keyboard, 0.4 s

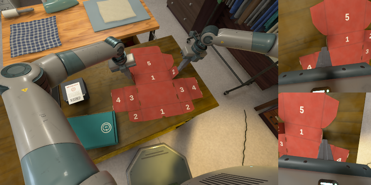R 285 707 495, -24 97 -5, 95 24 19, 0. L -20 707 431, 24 97 5, 95 -24 20, 0. Base. Camera 781, 5 91 42, 100 -5 0

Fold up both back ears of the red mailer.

R> a43 f19 s9 L> d43 f19 w9
